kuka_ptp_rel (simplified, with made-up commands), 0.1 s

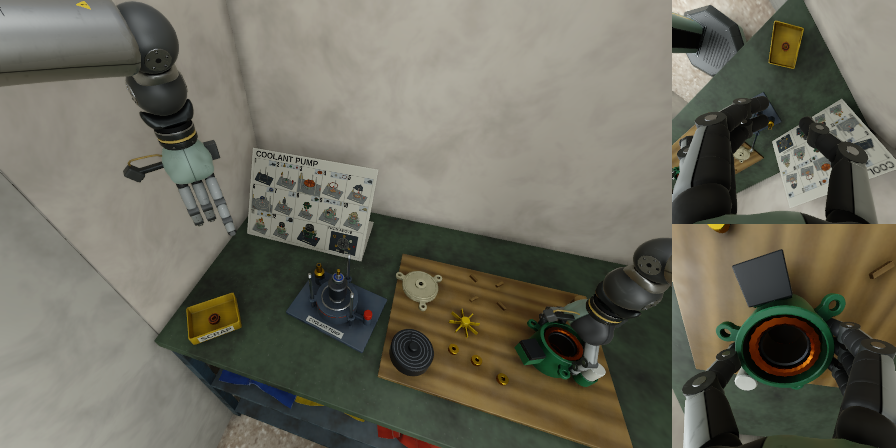R joints 88 76 -120 90 -59 -1 108, 421 -543 930, -1 -1 -100, 100 -7 -1, 96, tips 0 -56 146, 23 52 147, 0 57 147, -23 52 147. L joints 125 32 -126 88 -76 30 -10, 589 248 1224, -1 0 -100, 87 49 0, 35, tips 0 27 145, 23 -26 146, 0 -26 146, -23 -103 129. Torso joints 897. Base. Head -1 45. Camera 139 -5 1626, 70 -1 -71, -2 -100 0

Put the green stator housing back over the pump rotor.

R: PTP_REL {A1 1.36, A2 0.45, A3 1.07, A4 1.85, A5 -2.38, A6 -0.51, A7 0.76}
R: GRIP(81.1)
L: PTP_REL {A1 -0.01, A2 0.12, A3 -0.05, A4 0.01, A5 0.03, A6 -0.02, A7 -0.10}
